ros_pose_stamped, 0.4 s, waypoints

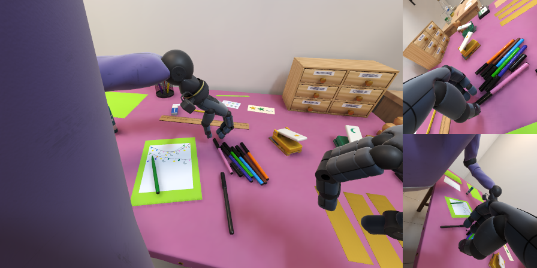R 378 64 911, -6 20 -98, -24 95 21, 23, tips 16 21 105, 26 60 107, 7 60 107. L 444 368 786, -4 3 -100, -95 30 4, 16, tips 17 -24 106, 26 -56 107, 7 -56 107. Camera 204 74 1068, 44 67 -60, 83 -55 0
right_pose: {position: {x: 0.3783, y: 0.0636, z: 0.9107}, orientation: {x: 0.121, y: -0.987, z: -0.103, w: 0.016}}
right_gripper: {position: 0.0234}
right_thumb: {thumb_x: 0.0164, thumb_y: 0.0209, thumb_z: 0.1053}
right_index: {index_x: 0.0263, index_y: 0.0600, index_z: 0.1066}
right_middle: {middle_x: 0.0072, middle_y: 0.0600, middle_z: 0.1066}
left_pose: {position: {x: 0.4444, y: 0.3676, z: 0.7856}, orientation: {x: 0.590, y: -0.807, z: -0.022, w: 0.008}}
left_gripper: {position: 0.0159}
left_thumb: {thumb_x: 0.0167, thumb_y: -0.0245, thumb_z: 0.1057}
left_index: {index_x: 0.0263, index_y: -0.0560, index_z: 0.1068}
left_middle: {middle_x: 0.0072, middle_y: -0.0560, middle_z: 0.1068}

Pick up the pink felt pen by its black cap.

right_pose: {position: {x: 0.3782, y: 0.0635, z: 0.9108}, orientation: {x: 0.121, y: -0.987, z: -0.103, w: 0.016}}
right_thumb: {thumb_x: 0.0165, thumb_y: 0.0207, thumb_z: 0.1053}
right_index: {index_x: 0.0263, index_y: 0.0603, index_z: 0.1061}
right_middle: {middle_x: 0.0072, middle_y: 0.0603, middle_z: 0.1061}
left_pose: {position: {x: 0.4435, y: 0.3638, z: 0.7678}, orientation: {x: 0.590, y: -0.807, z: -0.021, w: 0.007}}
left_gripper: {position: 0.0155}
left_thumb: {thumb_x: 0.0164, thumb_y: -0.0241, thumb_z: 0.1056}
left_index: {index_x: 0.0263, index_y: -0.0557, index_z: 0.1060}
left_middle: {middle_x: 0.0072, middle_y: -0.0557, middle_z: 0.1060}
